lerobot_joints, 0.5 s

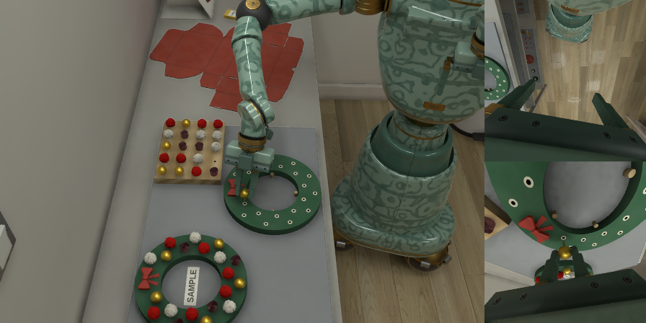R joints 89 66 -96 88 89 -59 46, 591 -435 81, 43 0 -90, 1 100 0, 24. L joints 132 19 -94 118 149 -99 126, 348 28 311, 0 0 -100, 0 100 0, 110. Torso joints 261. Base. Camera 1392 -209 1105, -65 -19 -74, -28 96 0
{"right_j1.pos": 89.1, "right_j2.pos": 66.1, "right_j3.pos": -95.9, "right_j4.pos": 88.1, "right_j5.pos": 88.7, "right_j6.pos": -58.9, "right_j7.pos": 45.6, "right_grip.pos": 22, "left_j1.pos": 131.6, "left_j2.pos": 19.2, "left_j3.pos": -93.9, "left_j4.pos": 117.9, "left_j5.pos": 149.3, "left_j6.pos": -99.4, "left_j7.pos": 126.3, "left_grip.pos": 100, "t1.pos": 261.2, "forward.pos": 0.0, "left.pos": 0.0, "turn_left.pos": 0.0}

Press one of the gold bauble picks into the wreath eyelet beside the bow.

{"right_j1.pos": 87.4, "right_j2.pos": 65.4, "right_j3.pos": -96.1, "right_j4.pos": 87.1, "right_j5.pos": 87.3, "right_j6.pos": -56.8, "right_j7.pos": 45.4, "right_grip.pos": 16, "left_j1.pos": 131.6, "left_j2.pos": 19.2, "left_j3.pos": -93.9, "left_j4.pos": 117.9, "left_j5.pos": 149.3, "left_j6.pos": -99.4, "left_j7.pos": 126.3, "left_grip.pos": 100, "t1.pos": 261.2, "forward.pos": 0.1, "left.pos": 0.1, "turn_left.pos": 0.0}
